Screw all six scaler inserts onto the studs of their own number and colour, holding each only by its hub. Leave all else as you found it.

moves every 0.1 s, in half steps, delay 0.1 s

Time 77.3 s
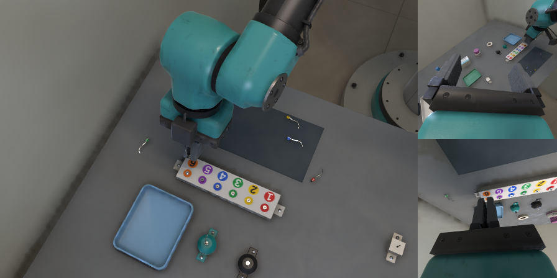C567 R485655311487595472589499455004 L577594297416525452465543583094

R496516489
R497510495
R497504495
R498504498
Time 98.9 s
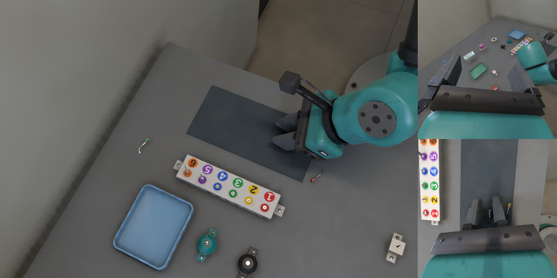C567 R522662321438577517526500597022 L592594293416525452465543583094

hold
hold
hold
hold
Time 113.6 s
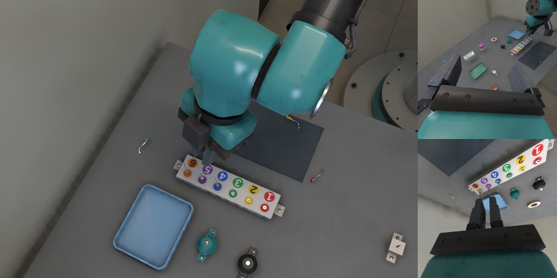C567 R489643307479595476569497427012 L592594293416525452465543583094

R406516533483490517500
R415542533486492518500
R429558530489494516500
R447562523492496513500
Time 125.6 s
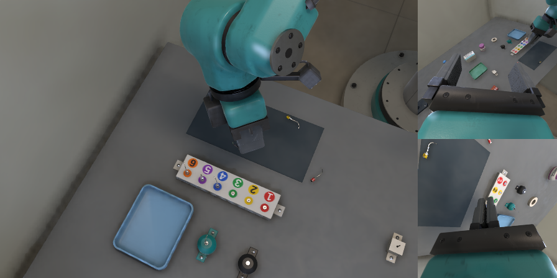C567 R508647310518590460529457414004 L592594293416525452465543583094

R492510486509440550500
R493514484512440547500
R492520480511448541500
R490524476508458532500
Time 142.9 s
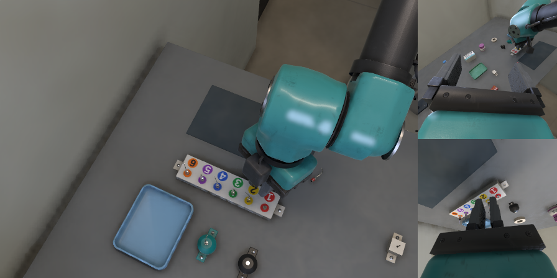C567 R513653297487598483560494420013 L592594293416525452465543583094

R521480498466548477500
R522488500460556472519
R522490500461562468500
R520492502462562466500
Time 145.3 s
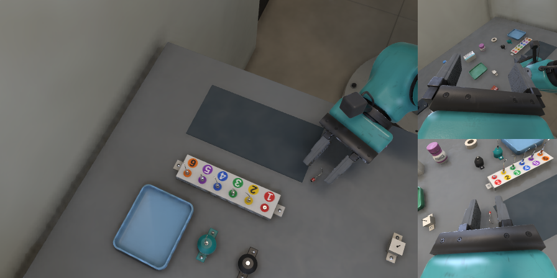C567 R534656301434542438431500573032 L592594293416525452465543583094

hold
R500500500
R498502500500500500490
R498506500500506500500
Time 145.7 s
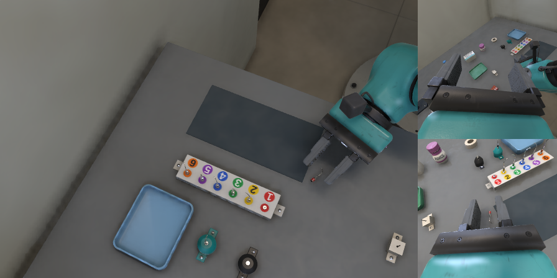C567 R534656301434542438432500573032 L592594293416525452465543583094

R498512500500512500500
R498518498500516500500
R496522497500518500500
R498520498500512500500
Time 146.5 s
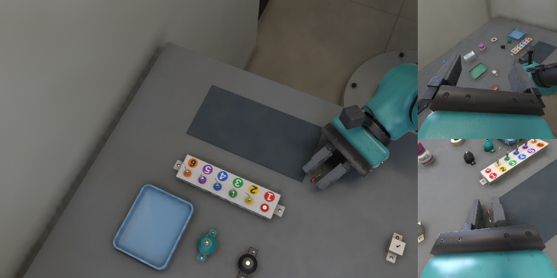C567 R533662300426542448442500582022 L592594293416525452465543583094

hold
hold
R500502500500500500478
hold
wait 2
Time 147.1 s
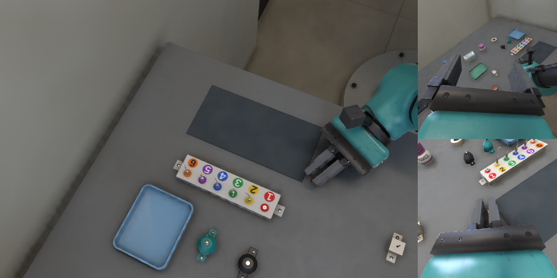C567 R533662300425541448442500582005 L592594293416525452465543583094

hold
hold
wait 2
R498492500 L506496489
R498484500 L515494476500500502500
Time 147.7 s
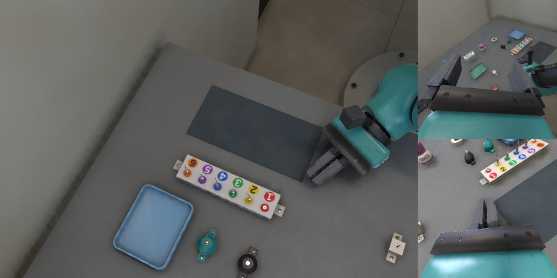C567 R533662300426541448442500582004 L592594293416525452465543583094

R498474498506494503500 L526494460
R498468498511484504500 L535494445
R495466495521472508500 L540498438
R493466495528462515500 L539504442
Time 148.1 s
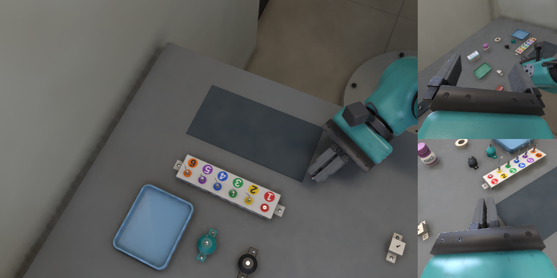C567 R533657300428542445438496578004 L597593284416524452465543583094

R491474494535452521500 L531506455
R489478494540444526500 L520506471500500498500
R489482494539440530500 L508504487
R493484495539438532500 L505502497
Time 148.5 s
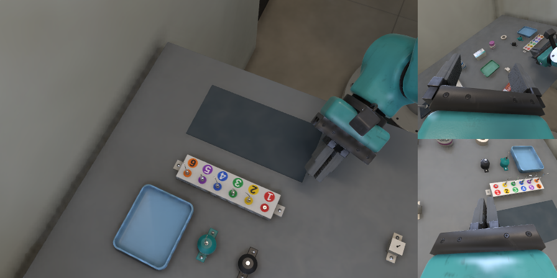C567 R531651299442548434418468548004 L604594274416525453465543584094

R491488496537440533500
R491488496536438535500
R491488496534440537500
R488490498532440536500
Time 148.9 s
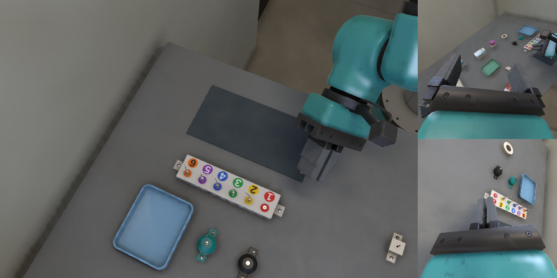C567 R529648297462557427420440494004 L604594274416525452465543584094

R490494498531440538500
R490496498531440540500
R490498498531440540500
R488500500531440538500
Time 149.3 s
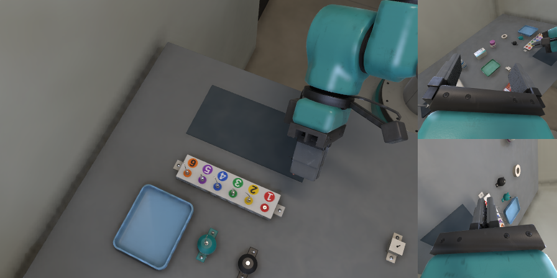C567 R527646297478566428455428448004 L604594274416525452465543584094

R488502500530440538500
R487504502530438538500
R487506502531438538500
R487506502531440538500
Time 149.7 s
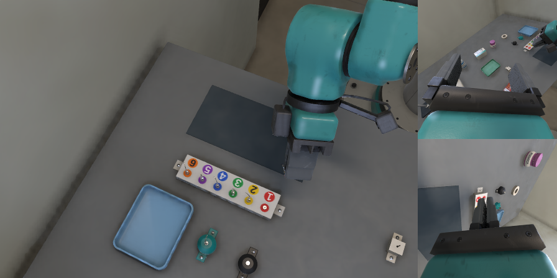C567 R524647297489577437507438422004 L604594274416525452465543584094

R488508500532438536500
R486510501532438535500
R484512501533440533500
R484512499533442533500
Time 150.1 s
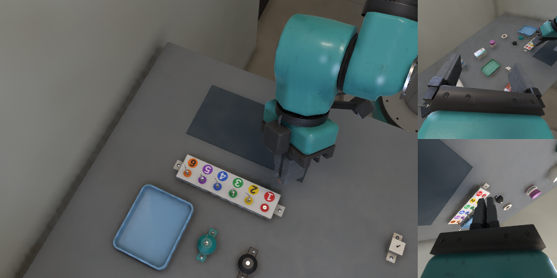C567 R521648298492588453558466426004 L604594274416525452465543584094

R485516495529450528500
R483524491525460521500
R485528485516474513500
R487528481509486508500
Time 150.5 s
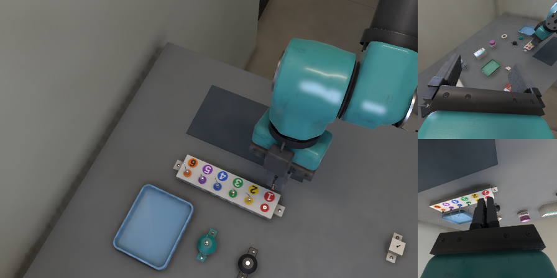C567 R518652297489595470587495451004 L604594274416525452465543584094

R491522484504494503500
R496516489
R497510493
R499506496
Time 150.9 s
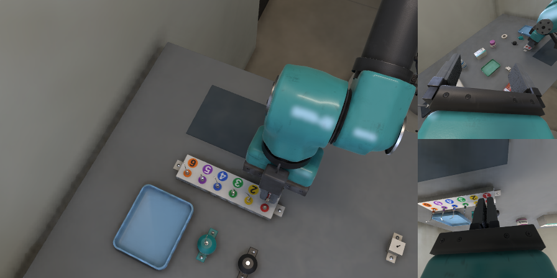C567 R516657294488596474590500457004 L604594274416525452465543584094

R498502498
hold
hold
hold
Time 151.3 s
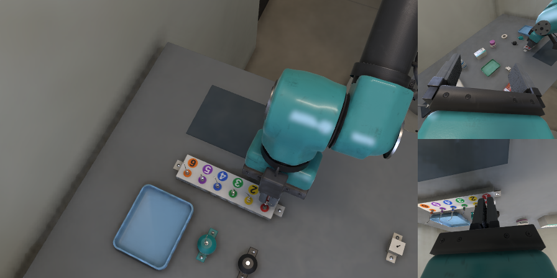C567 R515658293488596473590500456004 L604594274416525452465543584094

R496508497
R495514493
R499514496
R500508498
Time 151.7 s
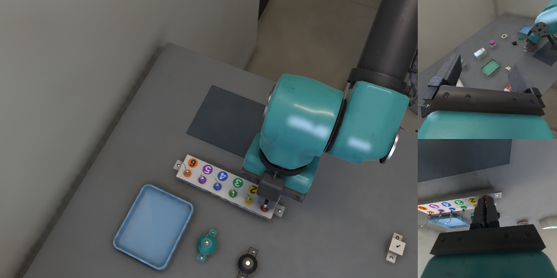C567 R515660292488596474590499456004 L604594274416525452465543584094

R500508502504500499500
R500506502509500498500
R500504502509500498500
R500506502509500496500
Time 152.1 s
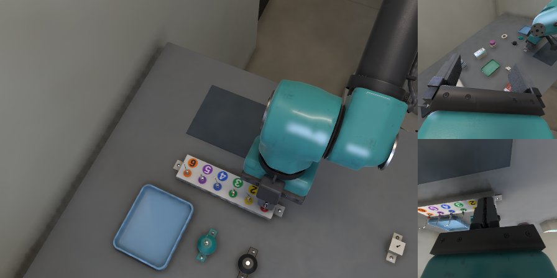C567 R515661293489597477590500456004 L604594274416525452465543584094

hold
hold
hold
R501508504502502500507
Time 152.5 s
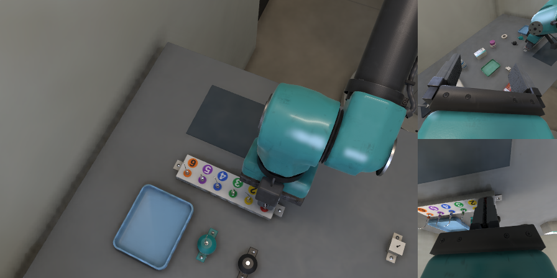C567 R515661293491597480590500457004 L604594274416525452465543584094

hold
hold
R500506500
hold
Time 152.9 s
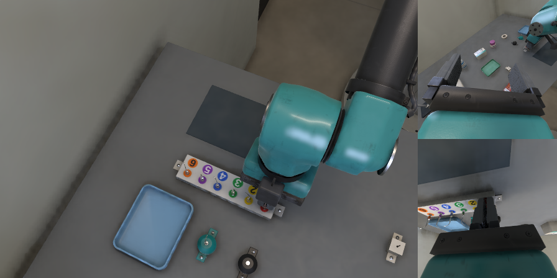C567 R515661293490597480590500456004 L604594274416525452465543584094

hold
R502506500500516498490
R504506499502530498500
R505506497502536498500
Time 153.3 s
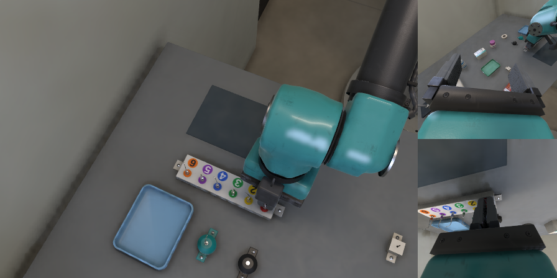C567 R515661293489598481586500449004 L604594274416525452465543584094

R505504497502538498500
R505504495500536498500
R505502495500534498500
R503498496500522498500
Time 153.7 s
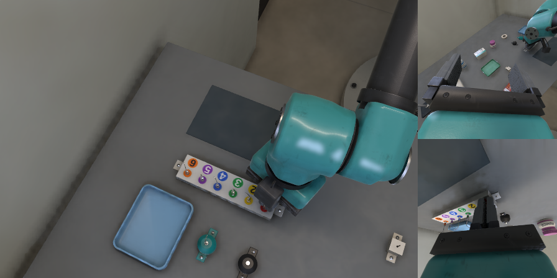C567 R516661292485598486569500428004 L604594274416525452465543584094

R500492498
hold
R500492498
hold
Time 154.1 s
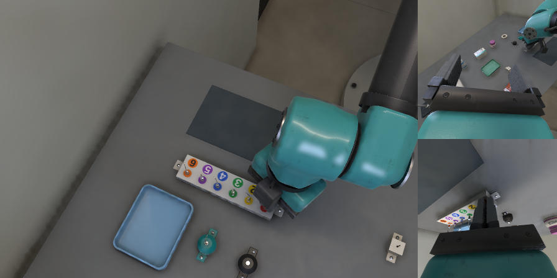C567 R516661292485598488564500423004 L604594274416525452465543584094

hold
R500492498500500502510
R500492498500500502509
hold
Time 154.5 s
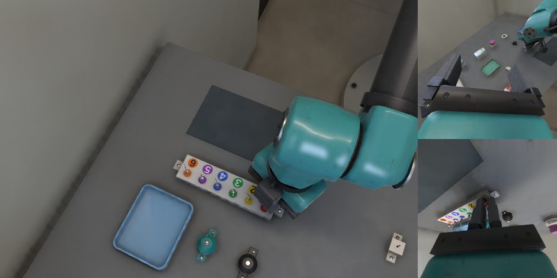C567 R516659291485598488564500423013 L604594274416525452465543584094

hold
hold
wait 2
R502500502
R505496505
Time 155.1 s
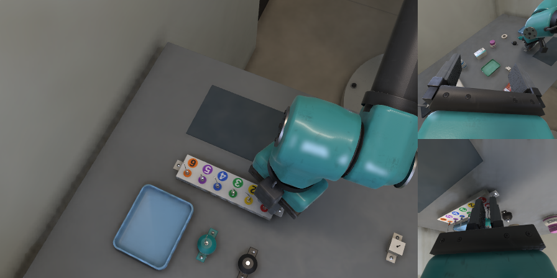C567 R516660291485598488564500423013 L604594274416525452465543584094

R507488505
R509480508498500500500
R502472509496504499500
R494462511494512497500
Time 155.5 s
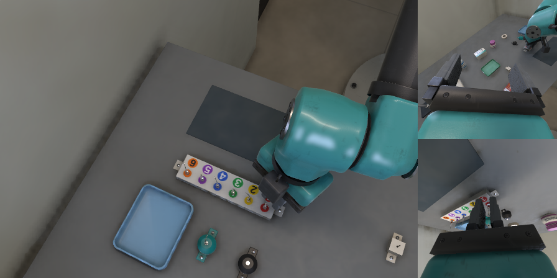C567 R518656293485598487564500423013 L604594274416525452465543584094

R479460514487526493500
R460460517479540492500
R445472524472554489500
R438482527466564486523
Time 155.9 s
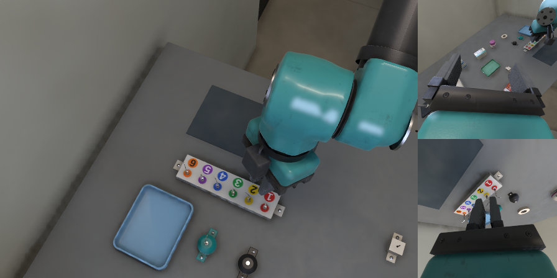C567 R511648296485596478543487411013 L604594274416525452465543584094

R431488530464568483500
R431498530465566481500
R434506528467562482500
R441518522471556482500
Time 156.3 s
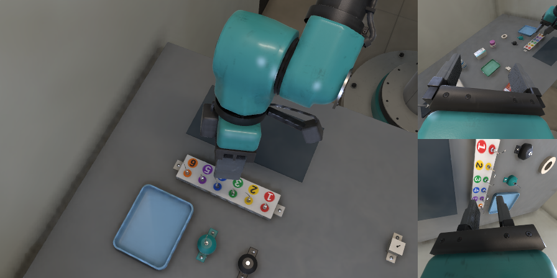C567 R497646303482590462492460409036 L604594274416525452465543584094

R455522514478542486500
R466524508483528491500
R482520499491514496500
R491516496
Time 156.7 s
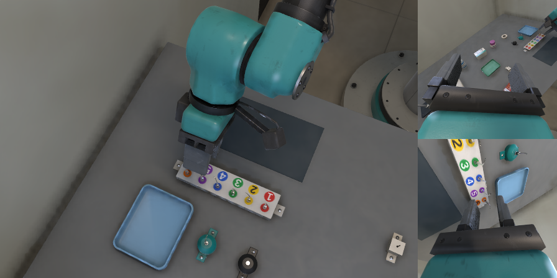C567 R488651306478586454463449422036 L604594274416525452465543584094

R497510495500502500500
hold
R500504498
hold
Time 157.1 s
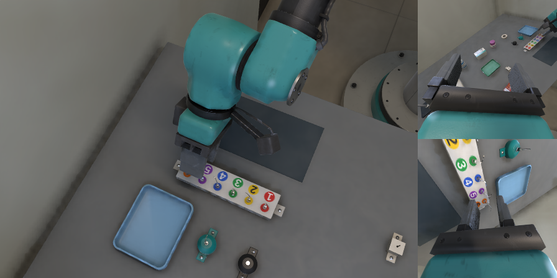C567 R487653305477586454462449423036 L604594274416525452465543584094

hold
hold
R486506501500498500500
R469512502
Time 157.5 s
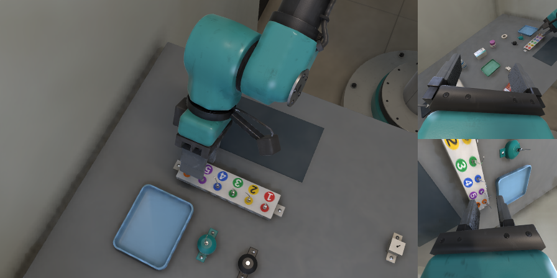C567 R487653305477586454462449423036 L604594274416525452465543584094

R461518501
R462518499
R472516497
R489510492
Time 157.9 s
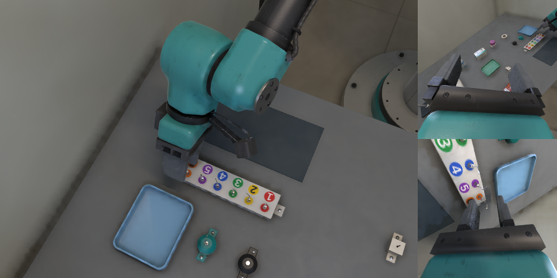C567 R479657305478586454463449423036 L604594274416525452465543584094

hold
hold
hold
R499500496
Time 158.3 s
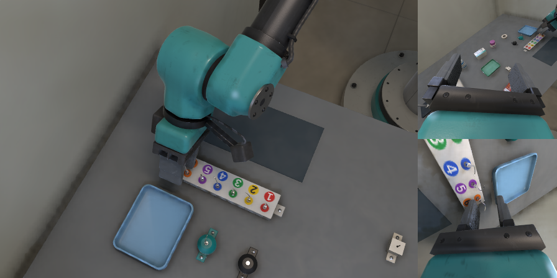C567 R478658304478586454463449423036 L604594274416525452465543584094

R500502490
R500502488
R500502488
R500502488
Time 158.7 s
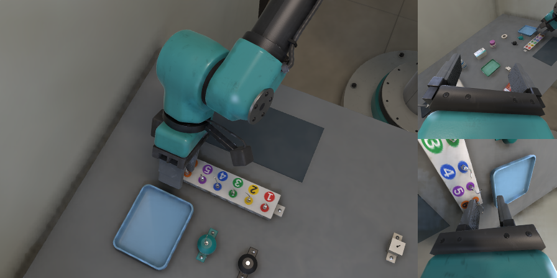C567 R478658303478586454463449423037 L604594274416525452465543584094

R501502486
R501502486
L498500500
L498500500
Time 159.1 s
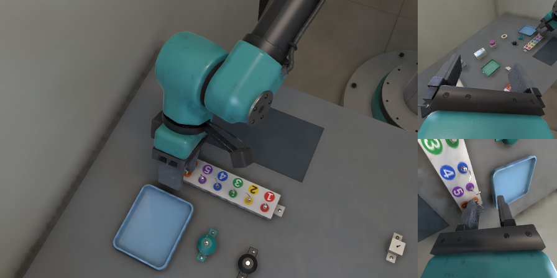C567 R478658302479587455463450422038 L604594274416525452465543584094

hold
hold
hold
R498502487 L500500500
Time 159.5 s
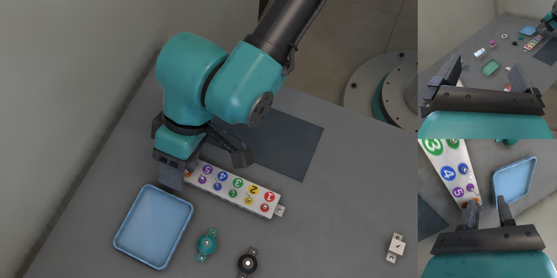C567 R478658302479587455463451421038 L604594274416525452465543583094

R501502486
R512502480
R523502476
R528502473
